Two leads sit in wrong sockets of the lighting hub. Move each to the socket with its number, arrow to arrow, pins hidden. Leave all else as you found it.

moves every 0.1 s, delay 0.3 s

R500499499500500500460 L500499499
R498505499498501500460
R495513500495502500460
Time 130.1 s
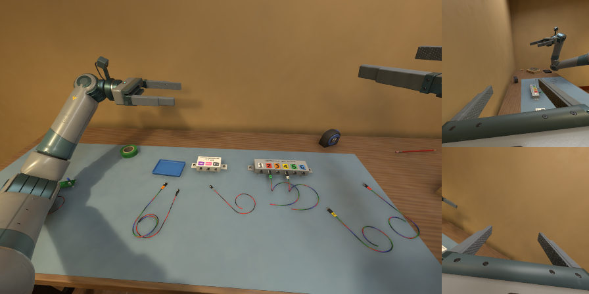C539 R589525352476514596594480526128e645589276 L465559392600507503503496400128e378597319

R489526500490504501460
R484537501486506501460
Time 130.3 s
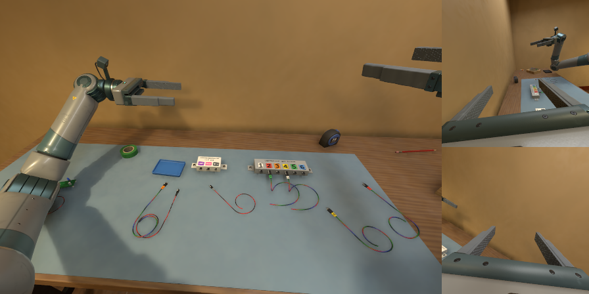C539 R589525352477515596595480526088e645589276 L465559393600507503503496400128e378597319

R480545501482507502472
R477550501480508502500e497484513
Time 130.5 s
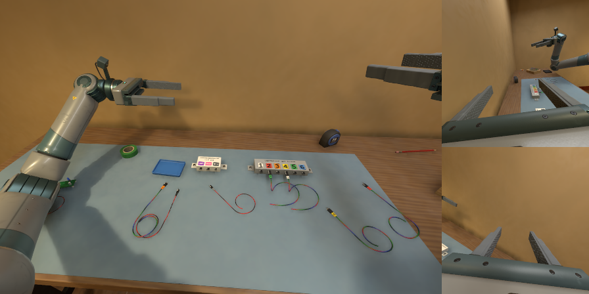C539 R587529353478519596595482525048e644589277 L465559393600507503503496400128e378597319

R476553500480508502500e503473506
R476555498479509501500e509465503
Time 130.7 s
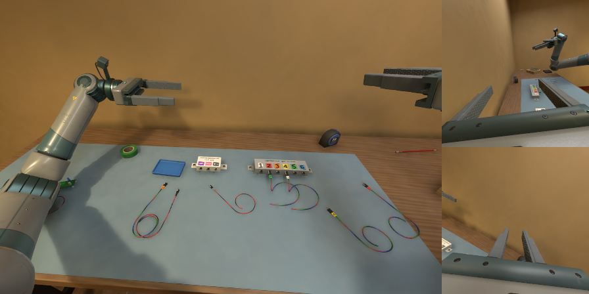C539 R585535353481526595596484523023e643588278 L465559393600507503503496400128e378597319

R475556496479508502500e506466505
R474556495479508502500e501467510
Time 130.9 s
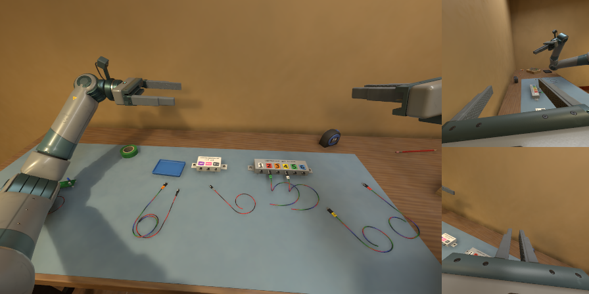C539 R580547354486540591598489519020e643584281 L465559393600507503503496400128e379597319

R474557494479508502500e495469514
R473557492479508502500e492471517
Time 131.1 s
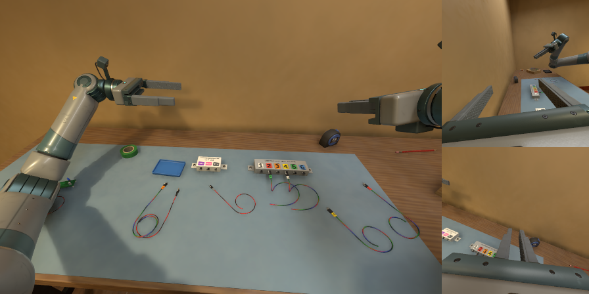C539 R576554354490548587598491516020e643581281 L465559392600507503503496400128e378597319

R473557490479508502500e488471519
R473556488479508502500e486472520
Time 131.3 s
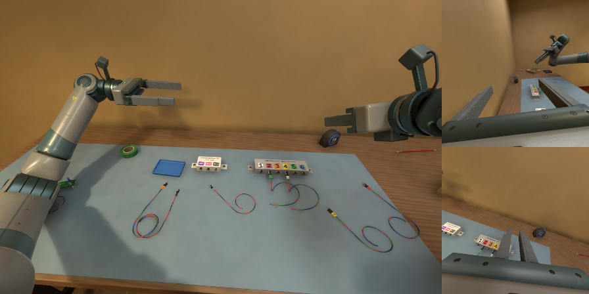C539 R570567353494561579599495511020e643572284 L465559393600507503503496400128e378597319

R474554488479507502500e484475520
R476552487480507502500e481490521
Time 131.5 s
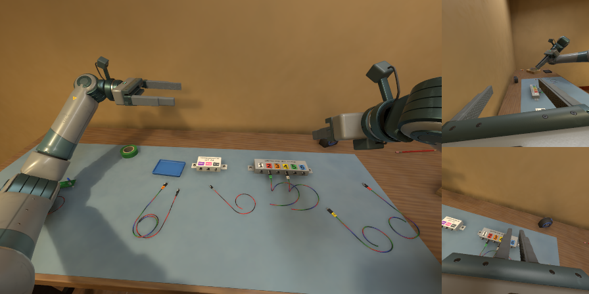C539 R567575352497568573600497507020e643569286 L465559393600507503503496400128e378597319

R479545488483506502500e481498519
R484536489486505501500e486500515
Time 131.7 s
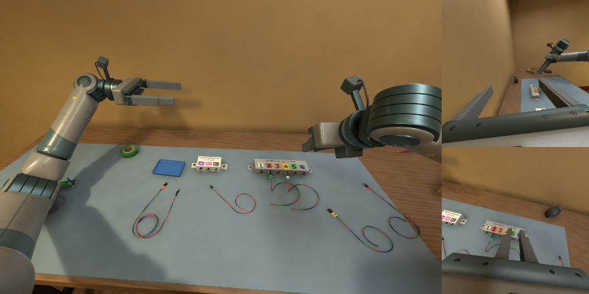C539 R561587350500579562600499501020e639562291 L465559392600507503503496400128e379597319

R490522493491503501500e490494509
R495510495
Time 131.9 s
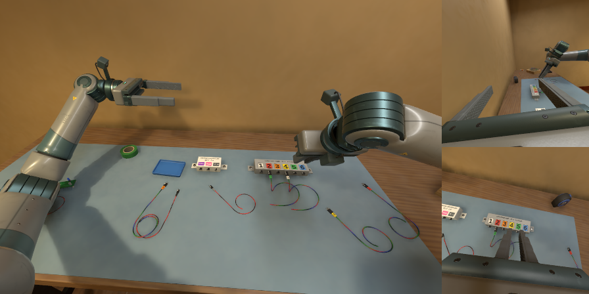C539 R558594348502584555600499498020e637561293 L465559392600507503503496400128e379597319

hold
R500500498
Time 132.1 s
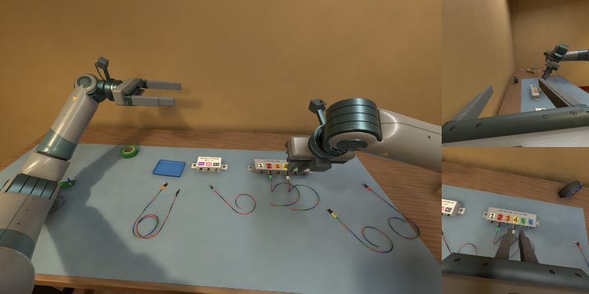C539 R555601346503589546600500495020e633560297 L465559392600507503503496400128e379597319

hold
hold
